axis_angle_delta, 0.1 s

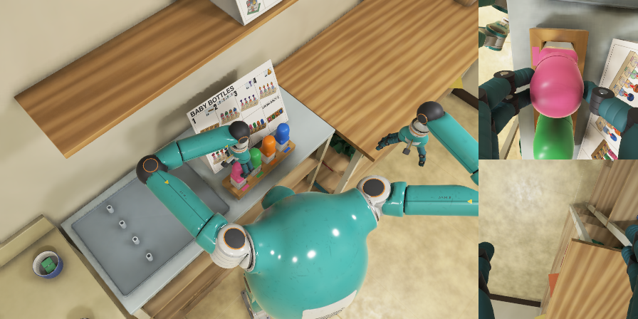R 151 -429 281, 0 0 -100, 75 66 0, 126, tips 0 -75 146, 12 74 147, -12 74 147. L 350 88 153, -1 -1 -100, 91 42 -1, 42, tips 0 29 145, 12 -30 146, -12 -29 146. Base. Camera -305 346 1453, 46 -18 -87, -34 -94 2

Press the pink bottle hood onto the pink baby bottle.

right position: 0.0 0.0 0.0
left position: 0.1 0.1 -1.0; rotation: 0.80 0.41 0.44 0.1; gripper: 2.7; thumb: 0.0 -3.0 -1.1; index: 0.0 2.5 -0.7; middle: 0.0 2.4 -0.8
base: 0.0 0.0 0.0
